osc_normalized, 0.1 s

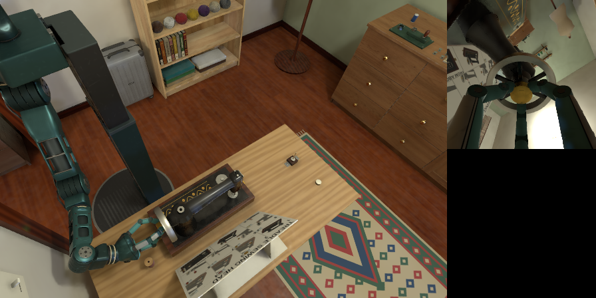R -35 499 198, -100 4 0, -1 -37 93, 28, tips 0 -21 150, 18 11 151, -21 12 151. Base. Camera -30 830 1113, -35 -42 -84, -79 61 3

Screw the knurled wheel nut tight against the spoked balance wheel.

[-0.002, -0.002, -0.001, -0.295, 0.010, -0.002, 0.82, 0.000, 0.000, 0.000, 0.001, 0.000, 0.006, 0.000, 0.000, 0.000, 0.000, 0.000, 0.000]
